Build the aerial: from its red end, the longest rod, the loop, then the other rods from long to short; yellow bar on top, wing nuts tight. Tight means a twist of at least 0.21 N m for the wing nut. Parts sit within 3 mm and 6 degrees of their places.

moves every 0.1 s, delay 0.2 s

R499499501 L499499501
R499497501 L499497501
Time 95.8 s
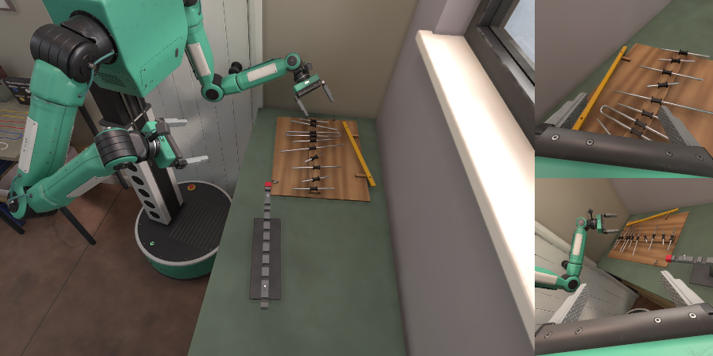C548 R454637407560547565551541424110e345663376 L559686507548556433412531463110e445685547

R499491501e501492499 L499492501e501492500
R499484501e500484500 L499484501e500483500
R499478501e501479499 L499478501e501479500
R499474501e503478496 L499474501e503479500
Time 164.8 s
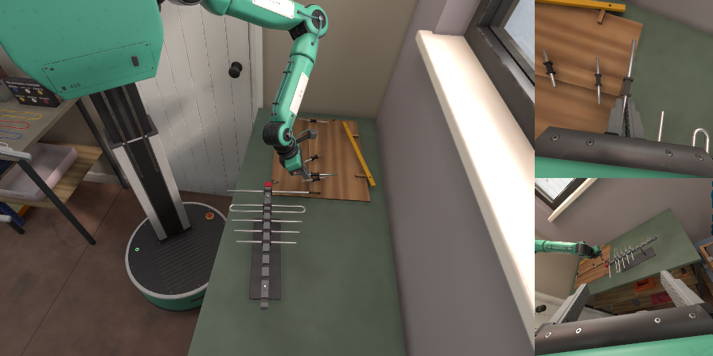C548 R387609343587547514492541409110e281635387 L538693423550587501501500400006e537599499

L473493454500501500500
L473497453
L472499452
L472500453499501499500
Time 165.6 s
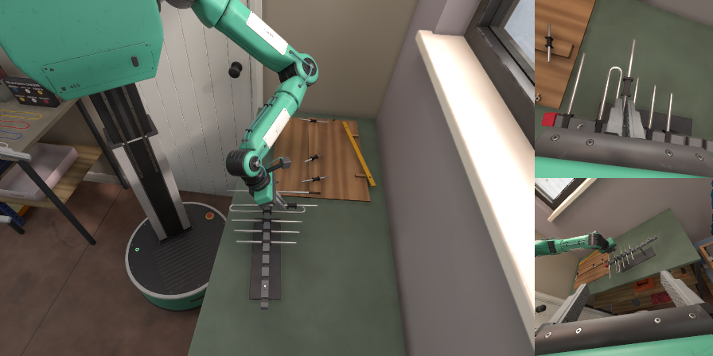C548 R387609343587547514492541409110e281635387 L514686383550586500499500400006e527623465

L473499455
L475501459500501500500
L482508470500501500500
L489515482
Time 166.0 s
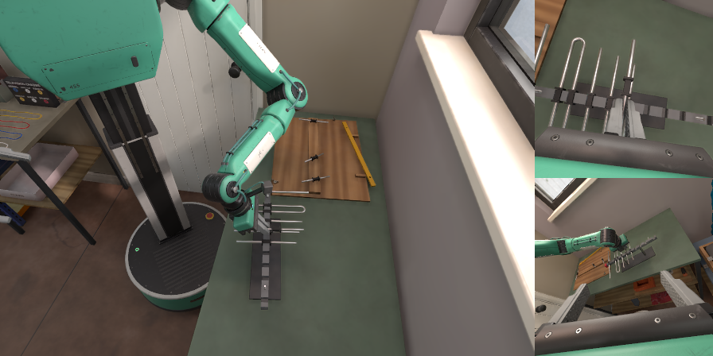C548 R387609343587547514492541409110e281635387 L502686362550587499498500400006e518630445

L495517493
L499514499
hold
L500501501
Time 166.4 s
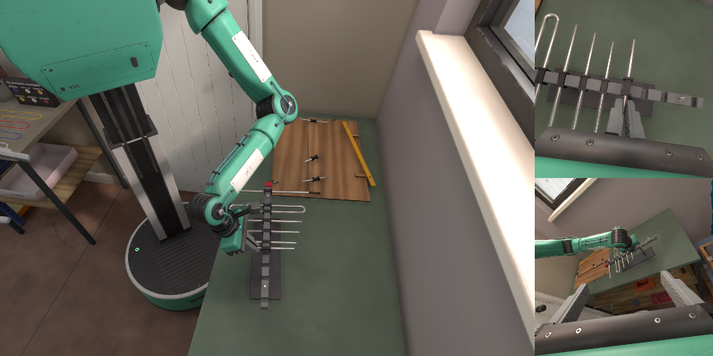C548 R387609342587547514492541409110e281635387 L496692352550586499497500400006e511633435

hold
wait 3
L501499502
L501500503
hold
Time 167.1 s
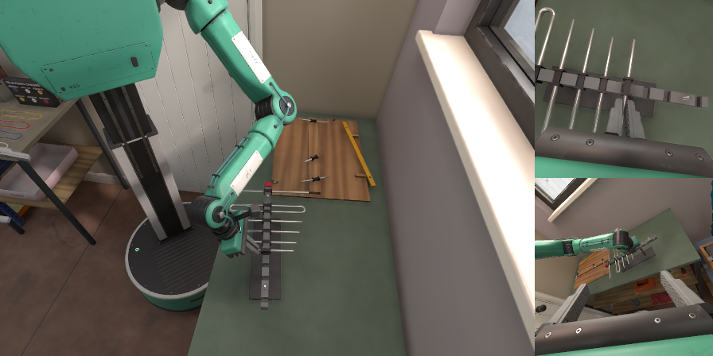C548 R387609343587547514492541409110e281635387 L496694352550587499497500400006e510633435

hold
hold
L500501501
L500503500500500501500
L499505500
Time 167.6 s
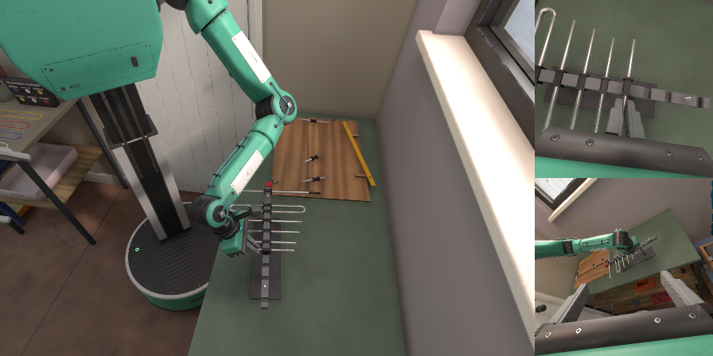C548 R387609343587547514492541409110e281635387 L496694352550587499497500400006e510633436

L500507501
L500507501
L500506501
L500506501
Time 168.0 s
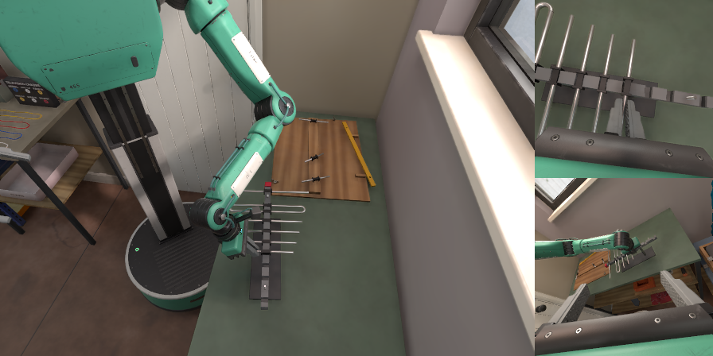C548 R387609343587547514492541409110e281635387 L496697352549587499497500400006e509634436

L500505501
L500502501
hold
hold
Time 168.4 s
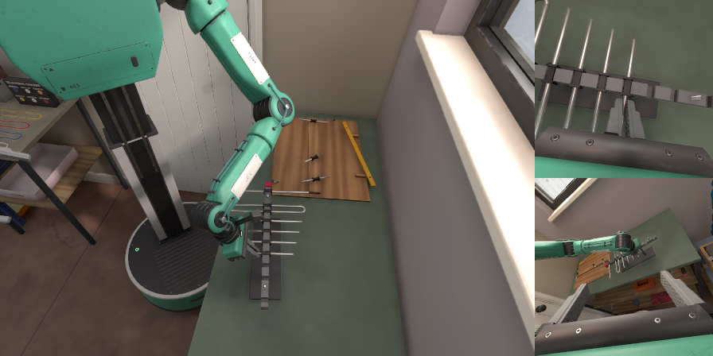C548 R387609343587547514492541409110e281635387 L496699352549587499497500400006e508634435

L500500501500500500511
hold
hold
hold
hold
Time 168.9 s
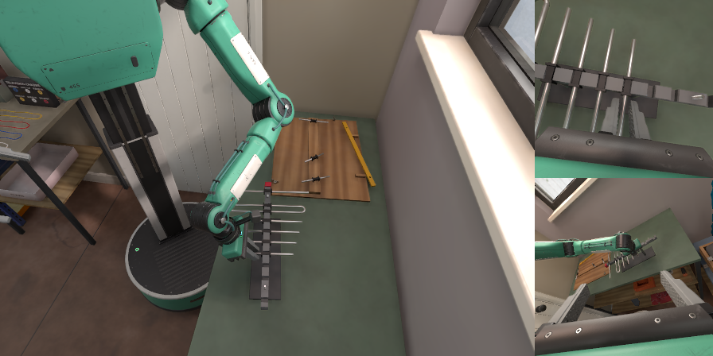C548 R387609343587547514492541409110e281635387 L496700352550587499497501400017e508635435

hold
L499493502
L498486502
L498476506
L499469513
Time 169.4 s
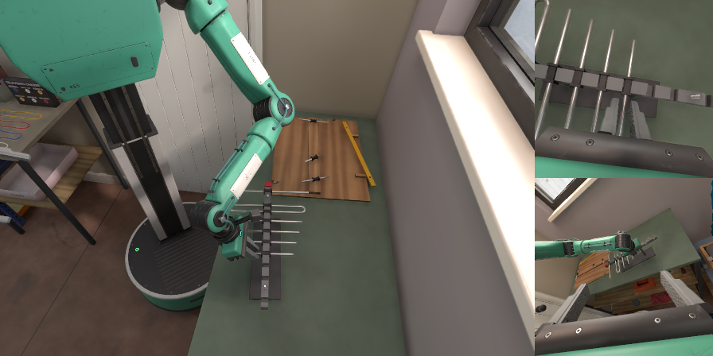C548 R387609343587547514492541409110e281635387 L495698352550587499497500400017e509634435

L504475529
L510486545500501499500
L514494553
L515498553500501499500
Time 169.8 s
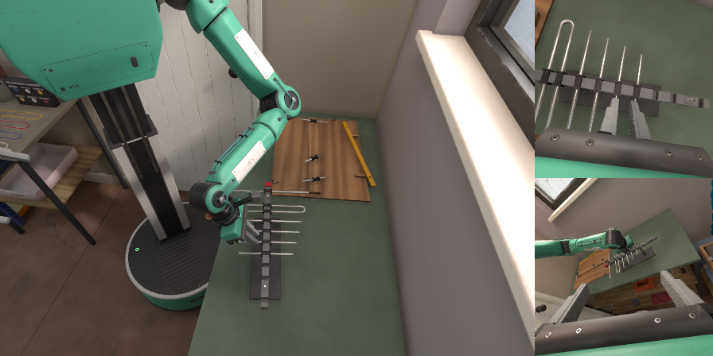C548 R387609342587547514493541409110e281635387 L496687361550587499497500400017e514632441

L515500552500501499500
L515500553500501499503
L515500552500501499500
L515500552500501498500
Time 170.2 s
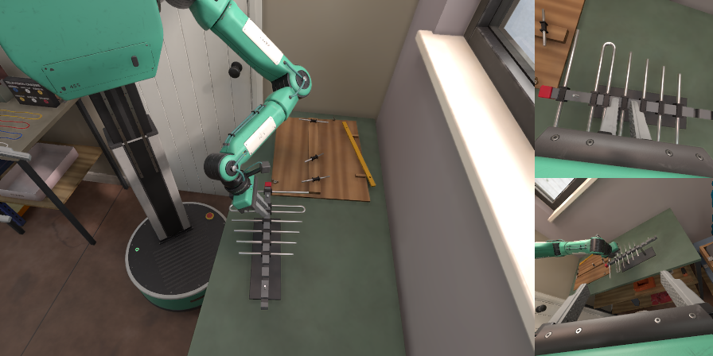C548 R387609343587547514492541409110e281635387 L503686384551586497495500400017e523628461

L514499552500502498500
L515499552
L515500552501501499500
L515501553501501498500
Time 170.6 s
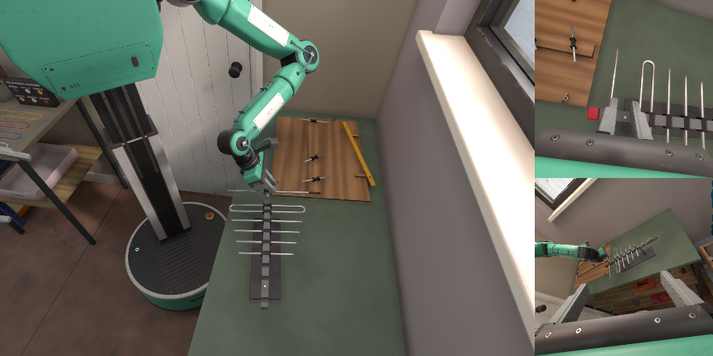C548 R387609343587547514492541409110e281635387 L510686406553585495492499400020e530618482

L514502552500501498500
L514504551500502499500
L514505551500502499500
L514506551500501498500
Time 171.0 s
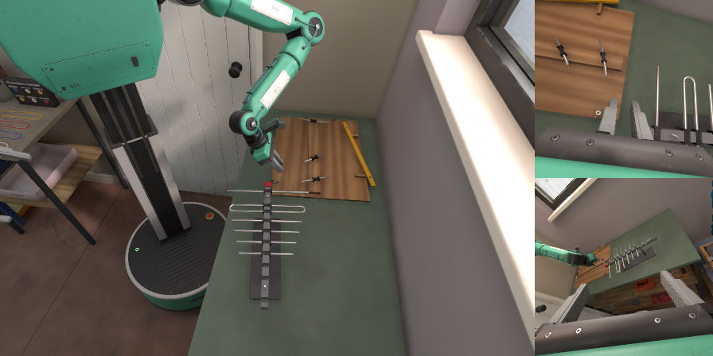C548 R387609343587547514492541409110e281635387 L518687429555583495491500400020e534603499

L514508551500501498500
L514509551500501499500
L514508551500502499500
L514509551
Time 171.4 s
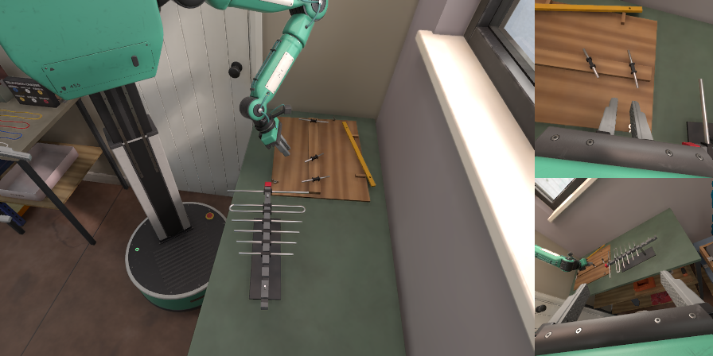C548 R387609343587547514492541409110e281635387 L525691452556582493488500401020e536587510

L514509551500501498500
L514509551500501498500
L513509550500501499500
L514509552500501499500
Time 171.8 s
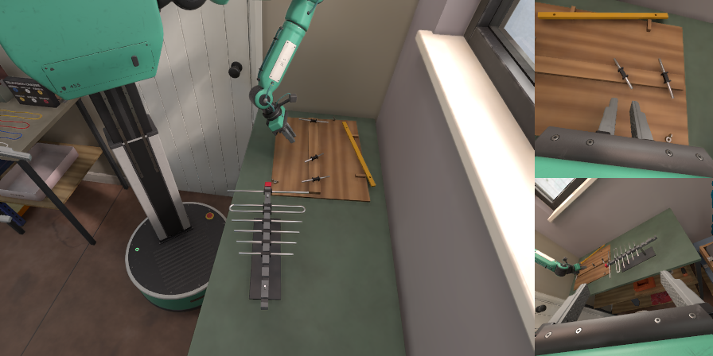C548 R387609343587547514492541409110e281635387 L532695474558581492486500401020e537575515

L514508551500501498500
L514508551500501499500
L513509551500501499500
L513510551500501499500
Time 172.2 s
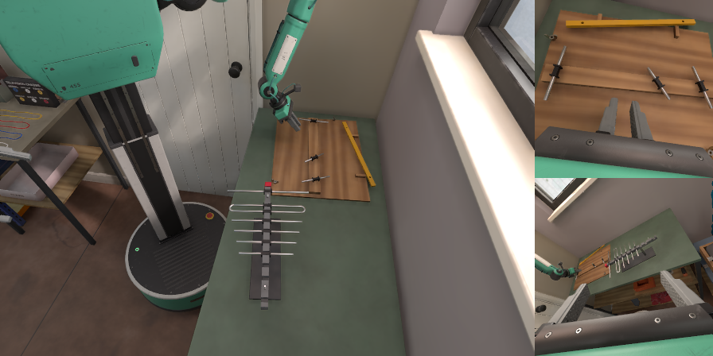C548 R387609343587547514492541409110e281635387 L539699496559580490484500401020e537569517

L513513550500501499500
L513515548
L510517543
L508517535
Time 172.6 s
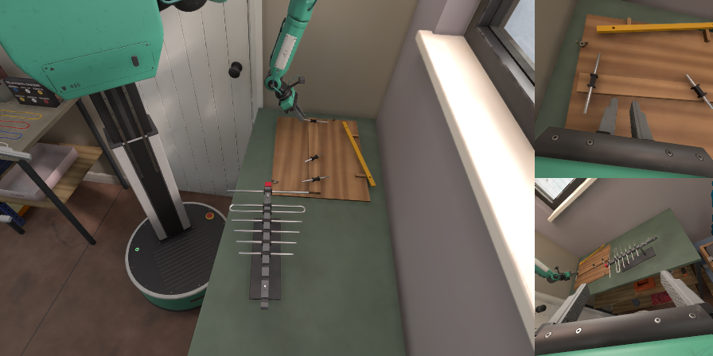C548 R387609343587547514492541409110e281635387 L545705518560579489482499402020e536570518

L506513524
L503507514
L500503506
hold
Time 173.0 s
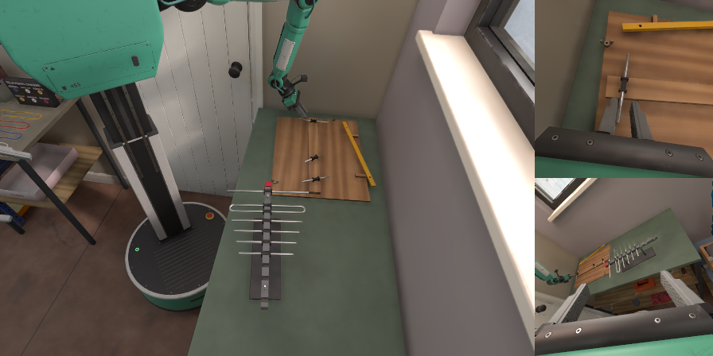C548 R387609343587547514492541409110e281635387 L550711532560579488482499402020e533578520

hold
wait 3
L499499499
L498499499
hold
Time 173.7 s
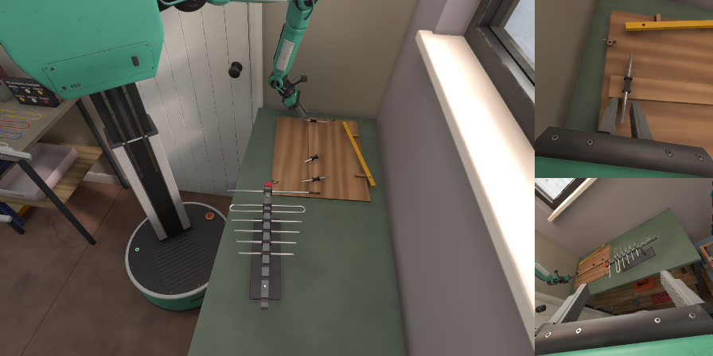C548 R387609343587547514492541409110e281635387 L550712533560579489482500402020e533579521

hold
L499499500
hold
L501501499
L504504498
L505508498500501499500e499509498
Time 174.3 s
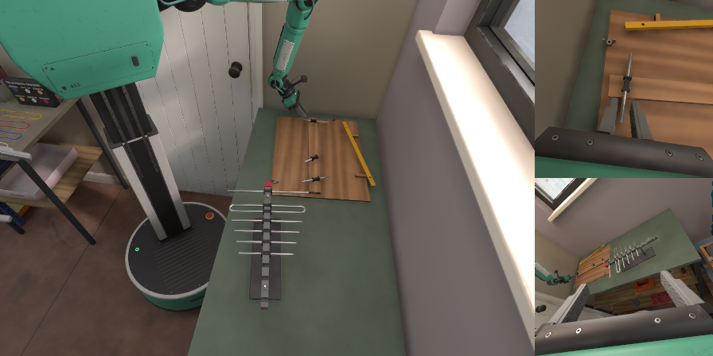C548 R387609343587547514492541409110e281635387 L549712532560579489482500402020e533579520

L506511499e499512497
L505512498
L504511499
L502507500
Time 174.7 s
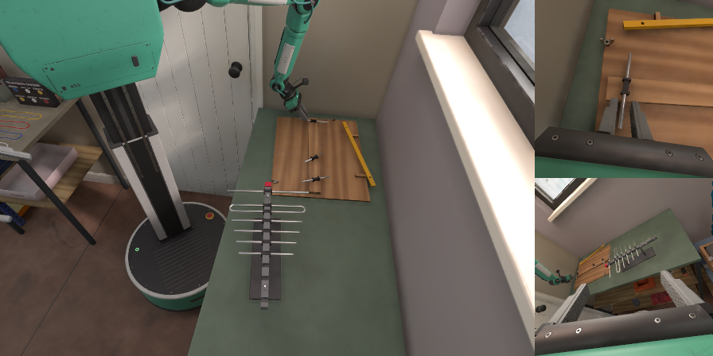C548 R387609343587547514492541409110e281636386 L552716531561579488481500402020e532582520

hold
hold
L499499500500500500480
hold
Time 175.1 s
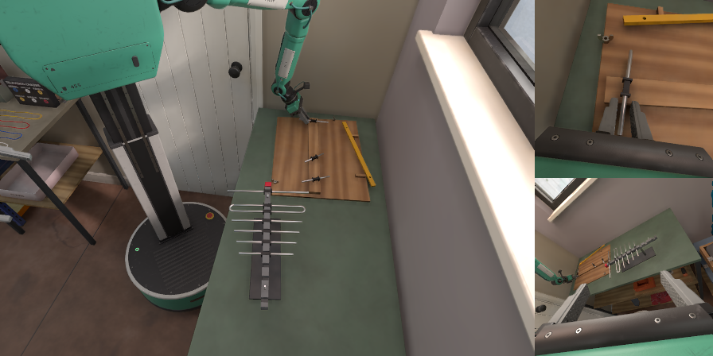C548 R387609343587547514492541409110e281636386 L553719531561579488481500402020e531585520

hold
hold
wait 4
L499493500
L499485499
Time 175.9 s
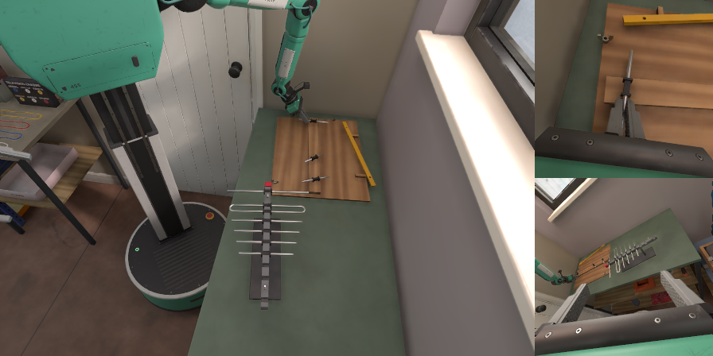C548 R387609343587547514492541409110e281636386 L553719531561579488481500402006e531585520

L498474495
L495466488
L491469473500499500500
L488476458
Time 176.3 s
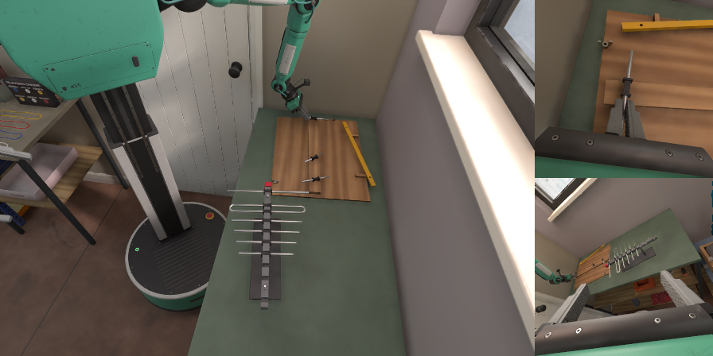C548 R387609343587547514492541409110e281636386 L553713530561579488481500402006e533579519

L485483451
L485487448
L484490449499499500500
L485489448
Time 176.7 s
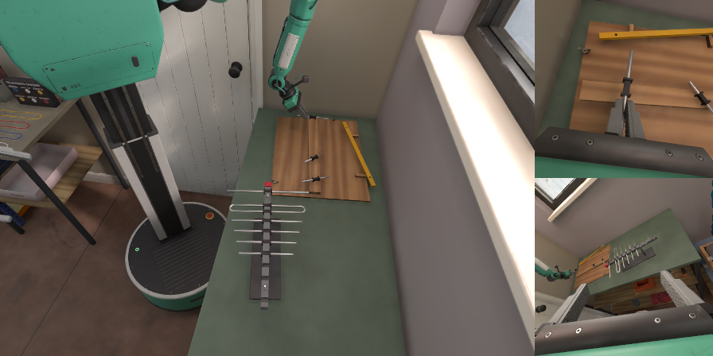C548 R387609343587547514492541409110e281636386 L548702514561579490482500402006e536569518

L485489449500499500500
L485490449500499500500
L484490448
L484489448500499499500
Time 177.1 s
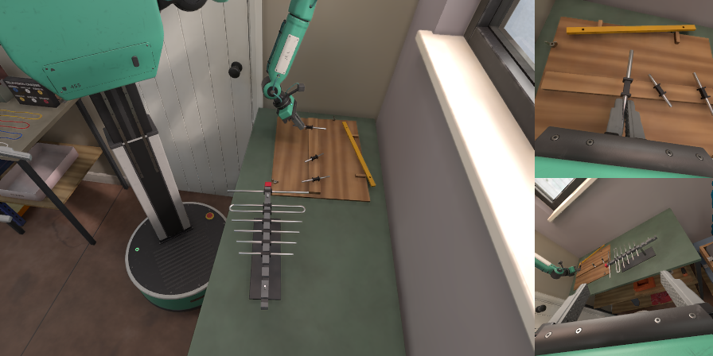C548 R387609343587547514492541409110e281636386 L541698491561579491484500401006e537569517

L484489449500498499500
L484490449
L485490450499499500500
L485489449499499500500
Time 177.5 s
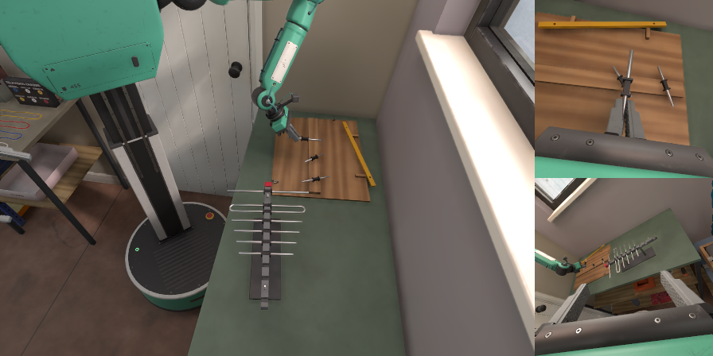C548 R387609343587547514492541409110e281636386 L534693468561579492486501401006e537576515

L485490449499498500500e499533480
L485490449
L485491448500499500500
L484493449500499499500
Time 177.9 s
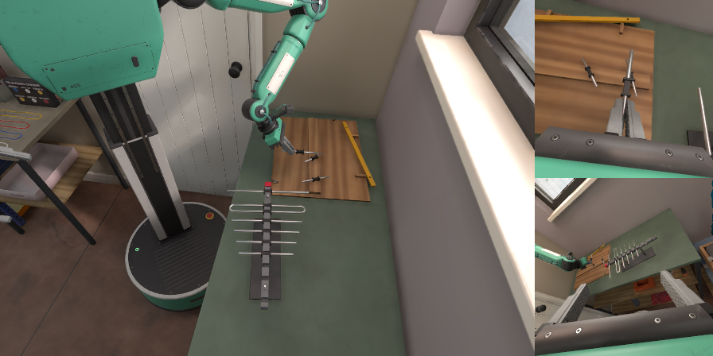C548 R387609343587547514492541409110e281636386 L527689446561579493489500401006e536589509

L484495449500499499500
L485496448499498500500
L485497448
L484498448500499500500
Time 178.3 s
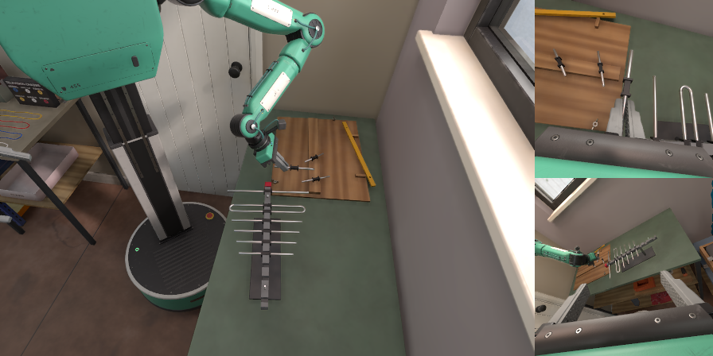C548 R387609343587547514492541409110e281635387 L520686423562579494490500400006e534606496

L484499448500499499500
L485499449
L485499449499499500500
L485500449499498500500
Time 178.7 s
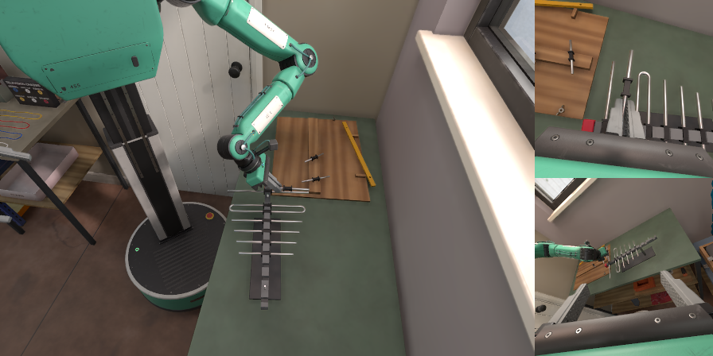C548 R387609343587547514492541409110e281635387 L513686399562579496493500400006e528621478

L484499449
L484499449500499500500
L485499449
L485499448499499500500
